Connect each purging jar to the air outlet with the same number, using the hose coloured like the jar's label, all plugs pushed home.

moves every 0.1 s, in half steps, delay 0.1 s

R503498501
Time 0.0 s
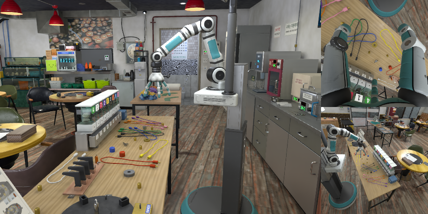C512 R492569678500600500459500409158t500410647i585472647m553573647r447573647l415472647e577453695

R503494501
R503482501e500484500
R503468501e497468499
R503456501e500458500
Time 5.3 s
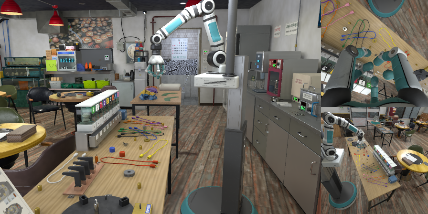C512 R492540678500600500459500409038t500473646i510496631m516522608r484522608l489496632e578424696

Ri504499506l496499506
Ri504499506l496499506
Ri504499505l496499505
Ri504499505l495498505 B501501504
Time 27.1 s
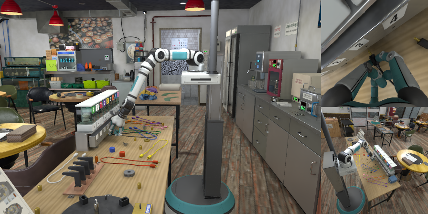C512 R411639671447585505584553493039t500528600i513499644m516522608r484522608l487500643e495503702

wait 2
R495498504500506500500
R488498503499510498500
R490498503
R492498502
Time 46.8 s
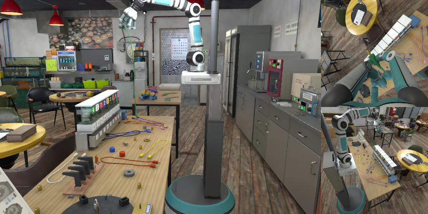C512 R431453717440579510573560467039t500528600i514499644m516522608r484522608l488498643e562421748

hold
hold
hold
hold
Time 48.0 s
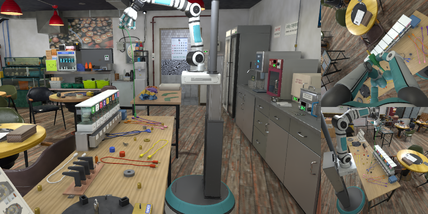C512 R431453717440579510573560467039t500528600i514499644m516522608r484522608l488498643e562421748

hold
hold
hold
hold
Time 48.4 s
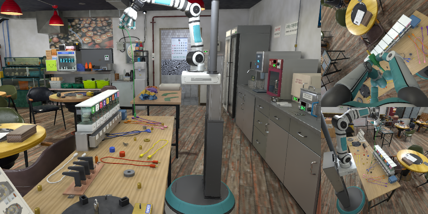C512 R431453717440579510573560467039t500528600i514499644m516522608r484522608l488498643e562421748

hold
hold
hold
R503498472
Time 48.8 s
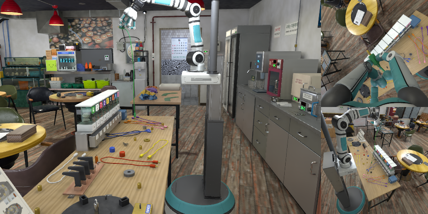C512 R431453717440579510573560467039t500528600i514499644m516522608r484522608l488498643e562421748

R505496436499500498500
R504496412
R505496401499498498500
R506498395501498498500
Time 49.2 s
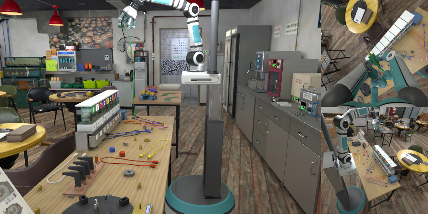C512 R431453704440580510574559467039t500528600i514499644m516522608r484522608l488498643e557422744

R508500394499498498500
R508502394496498501500
R508504396495496505500
R510506395493496510500
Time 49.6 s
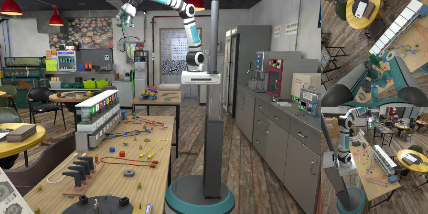C512 R432454677441580509574559468039t500528600i514499644m516522608r484522608l488498643e547426733

R512510395489498513500
R512516395487498514500
R513522397487498514500
R513532399489498511500
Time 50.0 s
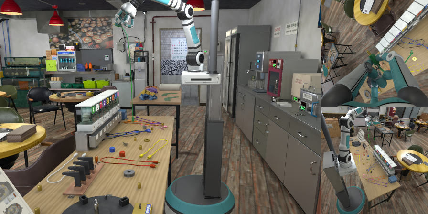C512 R433456656434575503570563465039t500528600i514499644m516522608r484522608l488498643e545428726

R515540404490496509500
R517554420496496501500
R519568441502498491500
R517580472508498483500
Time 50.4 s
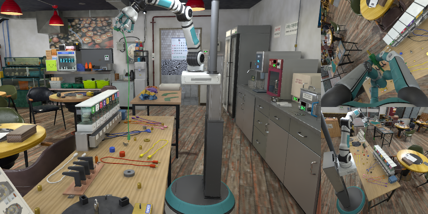C512 R436466635430572498567564463039t500528600i514499644m516522608r484522608l488498643e542432717

R517590501515498479500
R517592531518498476500
R516590550516498477500
R516586564510498483500
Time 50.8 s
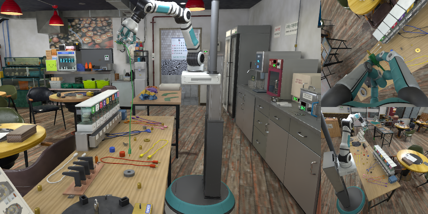C512 R440488634443582506578556471039t500528600i514499644m516522608r484522608l488498643e538435712

R517582570504498491500
R517582574501498496500
R514582573501498498500
R509584570501498498500
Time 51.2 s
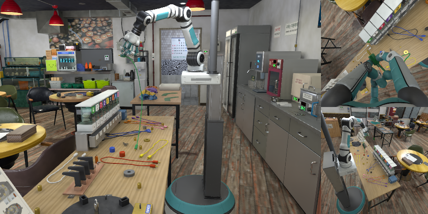C512 R443505647448585508581552474039t500528600i514499644m516522608r484522608l488498643e541432719

R508586566501498498500
R506588567501498496500
R506588565
R503590562501500498500
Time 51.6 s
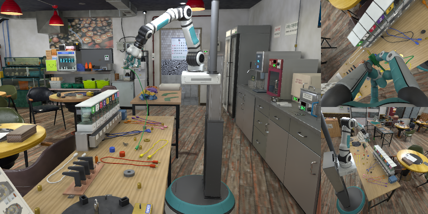C512 R444525662450586508583550476039t500528600i514499644m516522608r484522608l488498643e542430724

R502594558501498498500
R498596552501498496500
R494596552
R490598546501498498500
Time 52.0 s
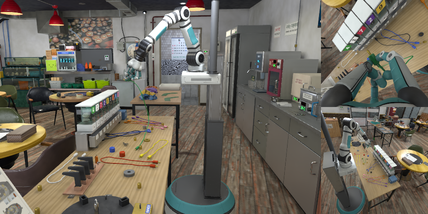C512 R443549676452588508585548477039t500528600i514499644m516522608r484522608l488498643e535433723

R489600541
R485600535499498498500
R484600532499498498500
R478602525501498498500
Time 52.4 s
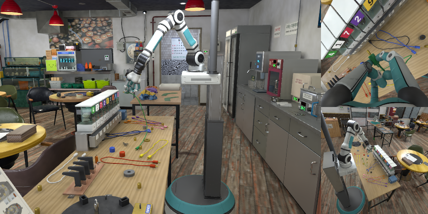C512 R440571684454588508586546478039t500528600i514499644m516522608r484522608l488498643e523441718

R474602518
R470602512499498498500
R470600511499498498500
R467600509501498498500
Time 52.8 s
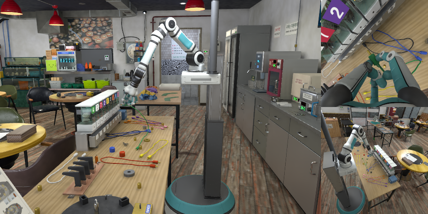C512 R434592687456589508587545479039t500528600i514499644m516522608r484522608l488498643e512452714

R464600506
R462600506499500498500
R458598507499498498500
R454594507
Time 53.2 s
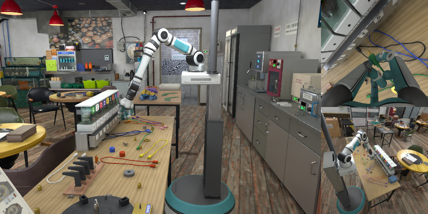C512 R426615689458590508588543480039t500528600i514499644m516522608r484522608l488498643e499471710

R452586507500498500500
R454572507
R456552506500500500500
R474526503
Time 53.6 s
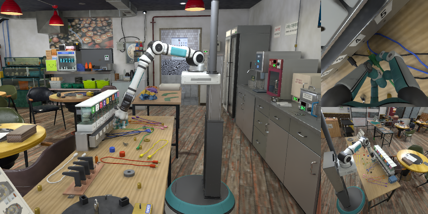C512 R416635690459591508589542482039t500528600i514499644m516522608r484522608l487498643e491492710

R492504500
hold
hold
hold
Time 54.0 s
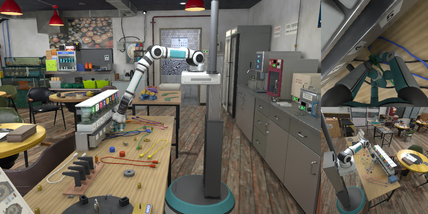C512 R412639690459591508589542482039t500528600i514499644m516522608r484522608l488498643e490497711

hold
hold
hold
hold
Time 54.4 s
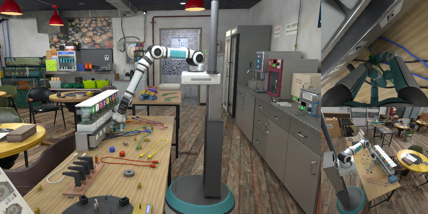C512 R412639690459591508589542482039t500528600i514499644m516522608r484522608l488498643e490497711

hold
hold
hold
R499500504501496502500
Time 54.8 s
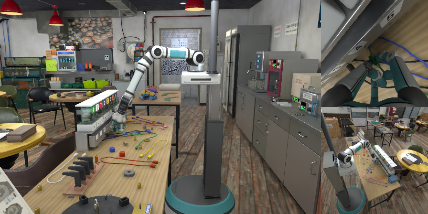C512 R412639690459591508589542482039t500528600i514499644m516522608r484522608l488498643e490497711

R493500506501492504500
R493498506499494502500
R493498504
R493498504
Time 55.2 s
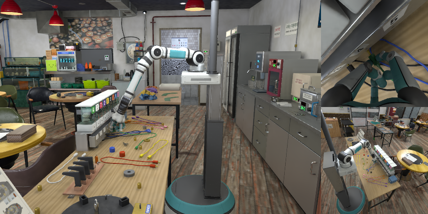C512 R410639691457590506589543485039t500528600i514499644m516522608r484522608l488498643e489498712

R495498504501500502500
R495498504502500506500
R497498503503500510500
R499496502
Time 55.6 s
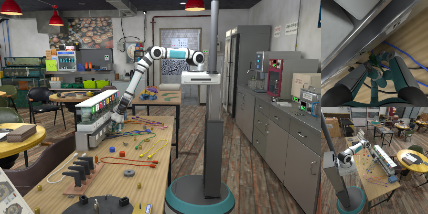C512 R409639691455589507588546485039t500528600i514500644m516522608r484522608l488499643e489499712

R496496501
R494496502499500502500
R494496502
hold
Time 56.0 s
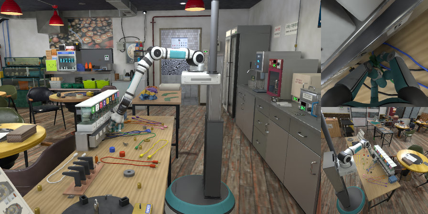C512 R408639691453588507587548486039t500528600i514502644m516522608r484522608l488500643e489499712

hold
R499498502
hold
hold
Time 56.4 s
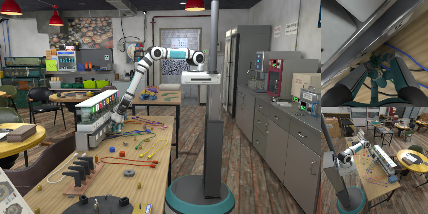C512 R408639691453588507587548486039t500528600i514502644m516522608r484522608l488500643e489500712

R495496504
R493496504
R491496505
R488496503
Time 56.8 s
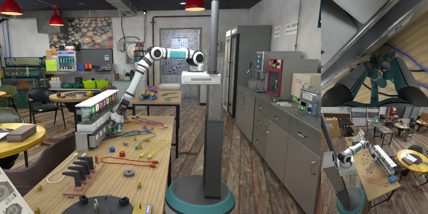C512 R407639691453588507587548486039t500528600i514503644m516522608r484522608l488501642e489500712

R490498503
R490496503
hold
hold
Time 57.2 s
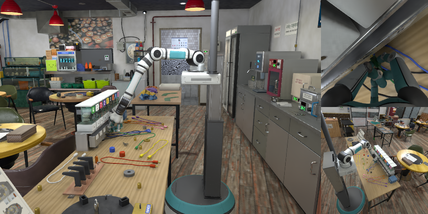C512 R406639691453588507587548486039t500528600i515504643m516522608r484522608l488503642e489501712

hold
Ri508496500l492496500
Ri508495500l492495500
Ri508494500l492494500
Ri509494500l491495500
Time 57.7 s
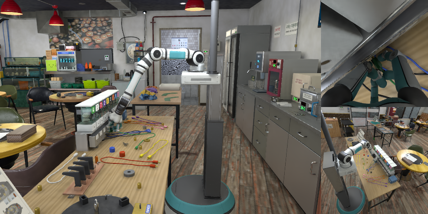C512 R404639692453588507587548486039t500528600i520501643m516522608r484522608l483500641e489501713

Ri502496502l496496503
R504496501500500500500i499498502l499495504
Ri497500502l506496502
Rl508496501
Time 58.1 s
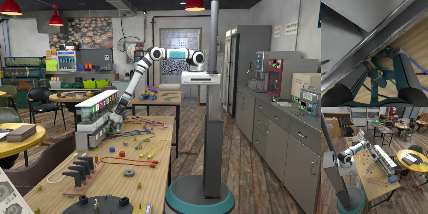C512 R405639691453588507587548486039t500528600i523496645m516522608r484522608l479496644e489501713

Ri498500500l508496501
Ri499500500l504496502
Rl498497502
Rl492498502
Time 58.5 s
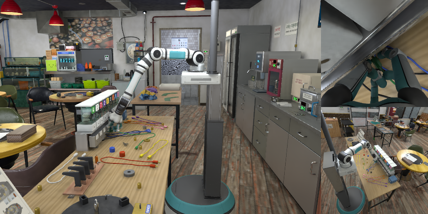C512 R405639691453588507587548486039t500528600i521496645m516522608r484522608l485495645e489501712

R503494503l489500500
R521470500l490502499
R541444497l490501499
R557426496i499499501l499500500
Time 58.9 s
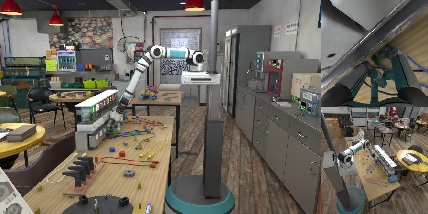C512 R409633691453588507587548486039t500528600i521496645m516522608r484522608l475497644e490493712

R564420499i499498501l504498502
R566420498i498498501l507498502
R564426499l505498501
R556436499
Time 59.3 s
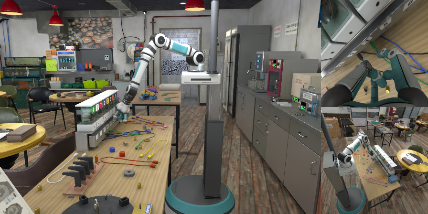C512 R421618690452588507586548486039t500528600i520494646m516522608r484522608l478495646e496477711

R546448500l502499500
R527470501
R511488501
hold
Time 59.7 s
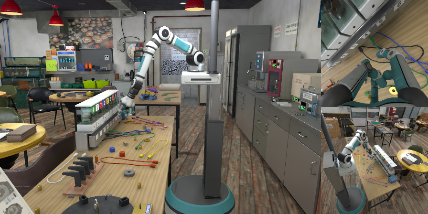C512 R428609689453588507587548486039t500528600i519494646m516522608r484522608l480493646e502466711

hold
hold
B494504500
B485511500
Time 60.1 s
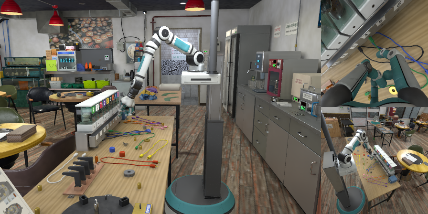C512 R428609689453588507587548486039t500528600i519494646m516522608r484522608l481493646e503465711

B475518499
B468522499
B463525500
B463526500
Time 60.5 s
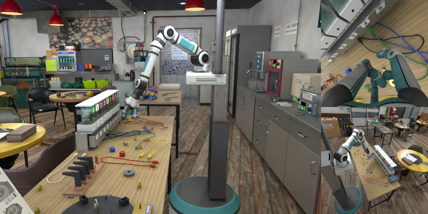C512 R439609680453588508587548486039t500528600i519494646m516522608r484522608l481493646e512465703

B466524499
B472520499
B480514500
B490507500
